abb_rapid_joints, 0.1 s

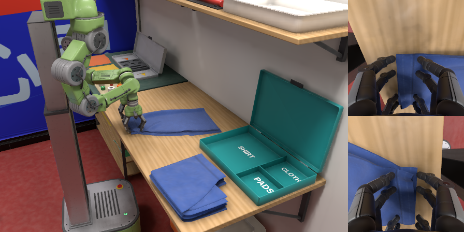R joints -39 -53 57 87 144 111 2, 251 -61 19, 0 0 -100, -100 -1 0, 45, tips 18 -31 147, 18 31 146, -18 31 146, -18 -31 147. L joints -37 -36 25 112 137 124 -6, 247 71 27, 0 0 -100, 100 1 0, 46, tips 18 31 147, 18 -31 147, -18 -31 147, -18 31 147. Torso joints 761. Base. Camera 44 -1551 920, 24 84 -48, 96 -29 -1
T_ROB_R: MoveAbsJ [-38.7,-52.9,57.0,87.1,143.6,111.5,1.6], vmax, fine, tool0;
T_ROB_R: g_MoveTo 45.2;
T_ROB_R: Set_thumb [18.5,-30.5,146.7];
T_ROB_R: Set_index [18.4,30.7,146.4];
T_ROB_R: Set_middle [-18.4,30.9,146.4];
T_ROB_R: Set_ring [-18.4,-30.8,146.7];
T_ROB_L: MoveAbsJ [-37.0,-36.5,24.9,111.7,136.6,124.4,-5.8], vmax, fine, tool0;
T_ROB_L: g_MoveTo 45.9;
T_ROB_L: Set_thumb [18.3,31.3,146.7];
T_ROB_L: Set_index [18.4,-30.6,146.6];
T_ROB_L: Set_middle [-18.4,-31.5,146.8];
T_ROB_L: Set_ring [-18.4,30.9,146.8];
Set_torso [760.7];
Set_base [0.0,0.0,0.0];

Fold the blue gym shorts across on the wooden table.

T_ROB_R: MoveAbsJ [-38.9,-52.6,56.5,86.8,143.9,110.9,2.1], vmax, fine, tool0;
T_ROB_R: g_MoveTo 45.6;
T_ROB_R: Set_thumb [18.5,-30.7,146.7];
T_ROB_R: Set_index [18.4,30.1,146.4];
T_ROB_R: Set_middle [-18.4,30.4,146.4];
T_ROB_R: Set_ring [-18.4,-31.1,146.8];
T_ROB_L: MoveAbsJ [-37.1,-36.0,23.7,111.2,137.9,122.3,-4.5], vmax, fine, tool0;
T_ROB_L: g_MoveTo 45.5;
T_ROB_L: Set_thumb [18.3,31.2,146.6];
T_ROB_L: Set_index [18.4,-30.3,146.6];
T_ROB_L: Set_ring [-18.4,30.4,146.8];
